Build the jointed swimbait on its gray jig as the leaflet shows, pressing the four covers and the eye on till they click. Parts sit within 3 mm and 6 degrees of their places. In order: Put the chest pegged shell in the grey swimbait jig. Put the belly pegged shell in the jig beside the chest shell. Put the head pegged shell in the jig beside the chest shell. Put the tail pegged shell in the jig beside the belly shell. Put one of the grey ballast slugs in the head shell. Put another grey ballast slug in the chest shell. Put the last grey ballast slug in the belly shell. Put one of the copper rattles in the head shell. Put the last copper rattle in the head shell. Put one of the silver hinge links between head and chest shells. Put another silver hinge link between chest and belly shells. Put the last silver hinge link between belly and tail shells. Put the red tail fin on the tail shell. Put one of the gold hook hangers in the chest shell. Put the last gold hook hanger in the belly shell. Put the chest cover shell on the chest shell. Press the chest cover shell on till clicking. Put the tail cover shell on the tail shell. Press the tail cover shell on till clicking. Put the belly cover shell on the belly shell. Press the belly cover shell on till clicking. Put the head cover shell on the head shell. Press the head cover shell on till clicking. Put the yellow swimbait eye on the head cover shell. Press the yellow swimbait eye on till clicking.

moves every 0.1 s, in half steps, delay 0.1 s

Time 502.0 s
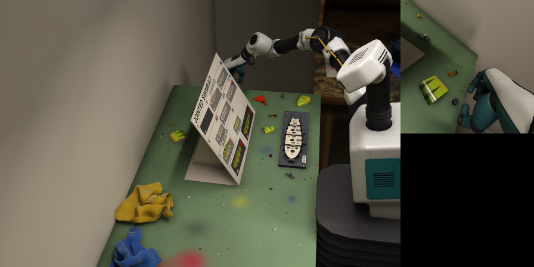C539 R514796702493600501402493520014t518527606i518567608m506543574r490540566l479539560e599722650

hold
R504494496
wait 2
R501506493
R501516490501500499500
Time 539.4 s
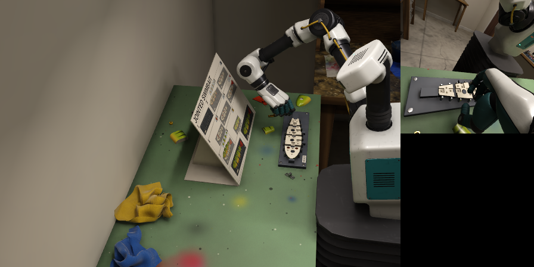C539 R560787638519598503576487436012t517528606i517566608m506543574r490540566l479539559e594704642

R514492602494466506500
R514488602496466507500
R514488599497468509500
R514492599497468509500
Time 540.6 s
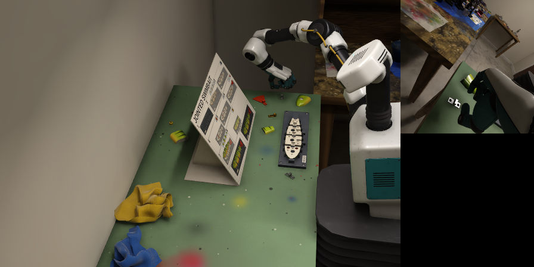C539 R566795685507600498599493486012t517528606i517566608m506543574r490540566l479539559e594714646

hold
R501506499501498501500
R503518500
R504526501501500501500
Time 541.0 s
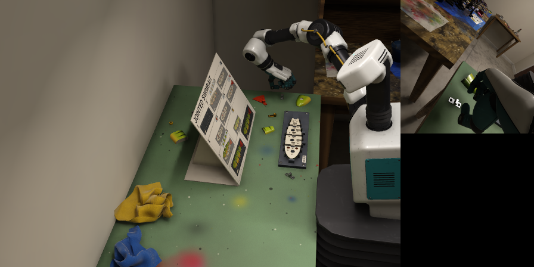C539 R566796685506600499599494487012t517528606i517566608m506543574r490540566l479539559e594715646

R504528501
R504528501
R503524500
R503516497
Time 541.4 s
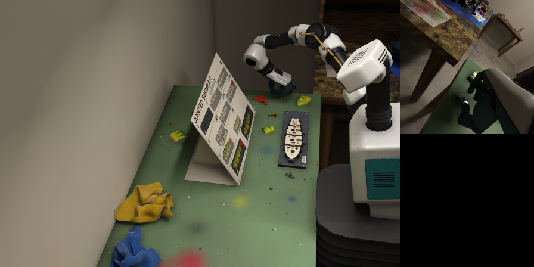C539 R566803686506600500599494486012t517528606i517566608m506543574r490540566l479539559e592718647

R501510496
hold
R501498499
hold
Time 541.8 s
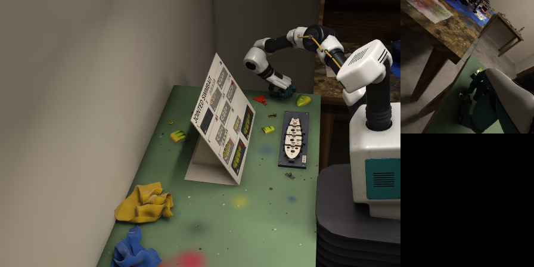C539 R566805686506600500599494486012t517528606i517566608m506543574r490540566l479539559e591719647

Rt500505500i500495500
hold
hold
Ri501495500
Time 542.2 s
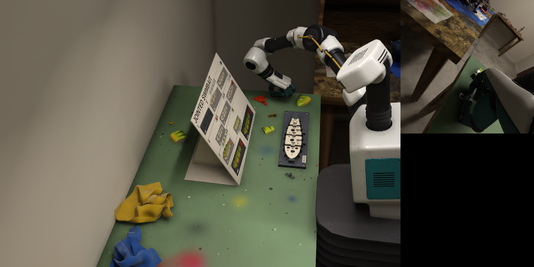C539 R566805686506600500599494486006t517532606i518562608m506543574r490540566l479539559e591719647

Ri501495500
Rt501497500i501495500
Rt500496500i500495500
Rt501500499i500499499
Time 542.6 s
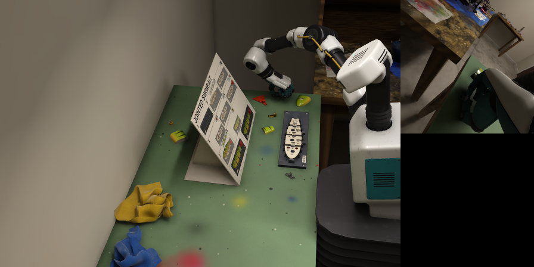C539 R566805686506600500599494486004t517532606i519558608m506543574r490540566l479539559e591719647

Rt500504498i500498498m500500497r500501498l500501498
Rr500500497l501500497
Rt500503499m500500497
Rt500502500i501497499m500500497r500500497l501500498
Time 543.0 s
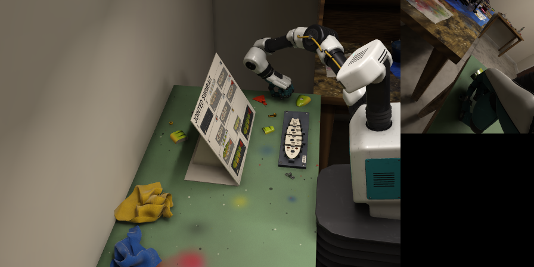C539 R566805686506600500599494486002t518534605i519557607m506543572r490540564l479539557e591719647

R503492497m500500497r500500497l500501498
R503486497m500500497
R501476496m500500497r500501498l500501498
R501466496
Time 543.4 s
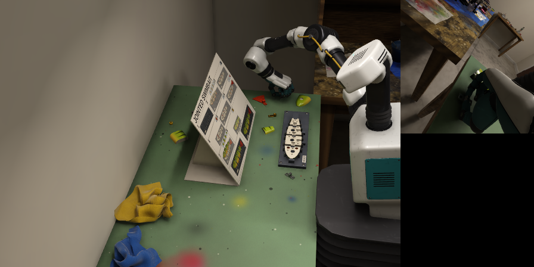C539 R566804686506600500599494486002t518534606i519557608m506543568r490540561l479540555e592718647

R503458497
R503452497
R503460497
hold
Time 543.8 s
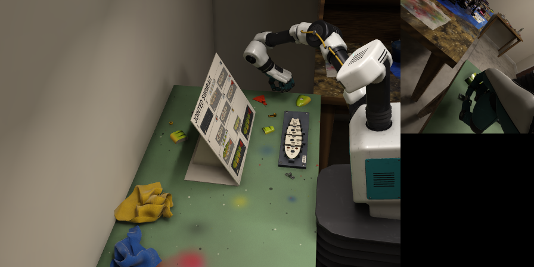C539 R566796686506600500599494486002t518534606i519557608m506543566r490541560l479540554e595714647

hold
hold
Rm500501500r499501499
R500480492
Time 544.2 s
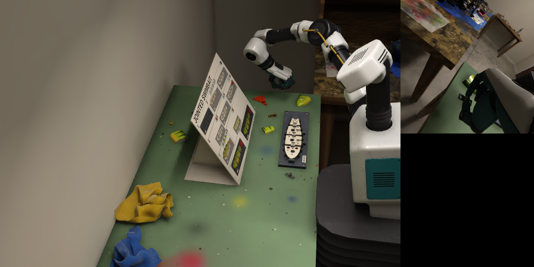C539 R566795686506600500599494486002t518534606i519557608m506543566r490541560l479540554e595714647

R498456482500502500500
R493444455501504499500
R488452420500508497500
R486466396501512496500
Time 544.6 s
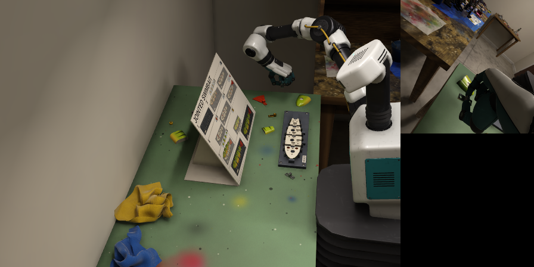C539 R565787680506600500599494484002t518534606i519557608m506544566r490542559l479540554e599709645

R487478386501512496500
R493484383501512499500
R496490380501512501500
R500494378502512504500
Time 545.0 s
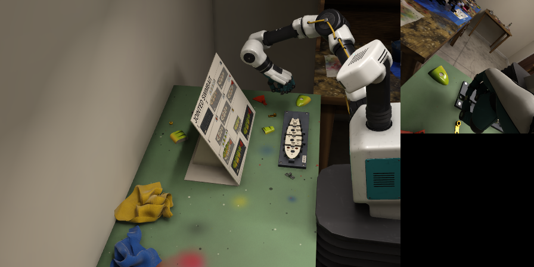C539 R563783656508600501597492476002t518534606i519557608m506544566r490542559l479540554e601703643

R501496380500514506500
R504496377499514507500
R507496377497516509500
R513494379497518511500
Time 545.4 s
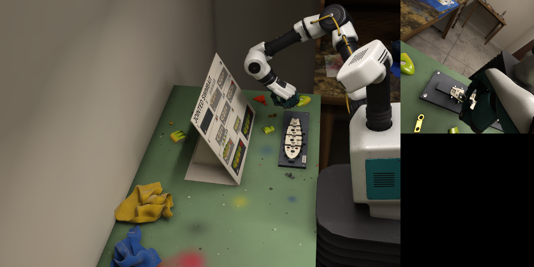C539 R563783631504600502594496467002t518534606i519557608m506544566r490542559l479540554e602698641

R516492385500520511500
R517490401499518510500
R515490423499514507500
R510492449499510504500
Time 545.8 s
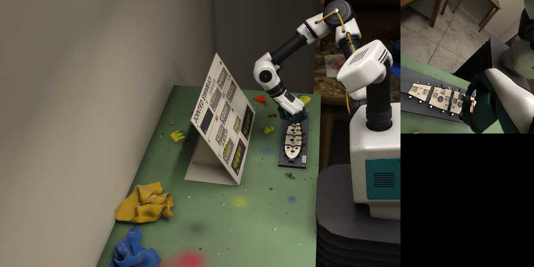C539 R566782609498600502590503456002t518534606i519557608m506544566r490542559l479540554e605693639

R504496476
R501498493499502501500
hold
hold
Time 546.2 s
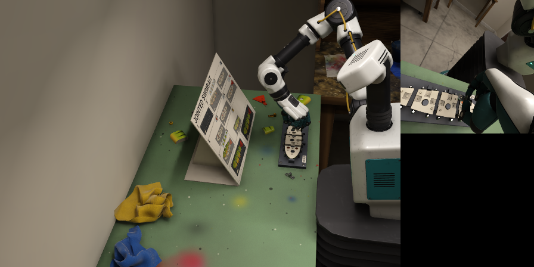C539 R567781605496600502588504453002t518534606i519557608m506544566r490542559l479540554e605693638

B499498503
B497493512
B493486524
B490478537
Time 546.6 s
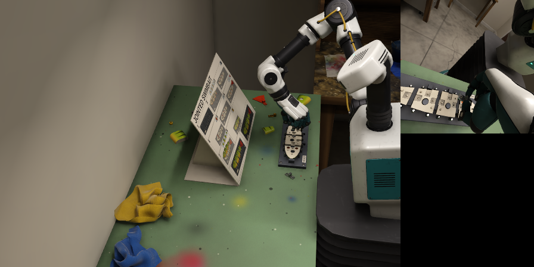C539 R566781605496600502589504455002t518534606i519557608m506544566r490542559l479540554e603693640

B487472548
B485466557
B483462564
B482458569
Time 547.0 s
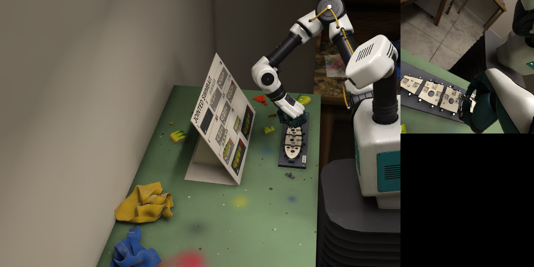C539 R562781608496600501595504468002t518534606i519557608m506544566r490542559l479540554e593693648

B482458570
B482459569
B483460567
B484464561
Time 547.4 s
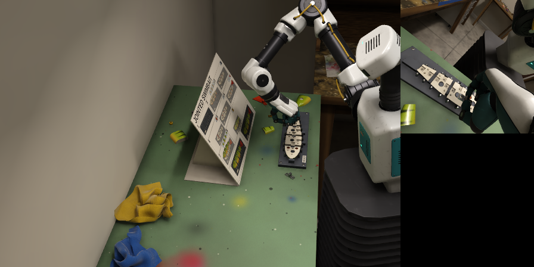C539 R557782610496600500599504488002t518534606i519557608m506544566r490542559l479540554e578693656

B486468554
B488474544
B491481532
B495489519
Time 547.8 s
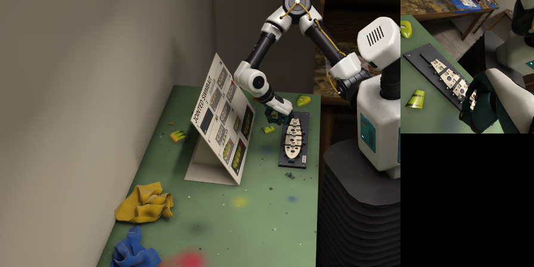C539 R553782611496600499600504503002t518534606i519557608m506544566r490542559l479540554e568692659

hold
hold
hold
hold
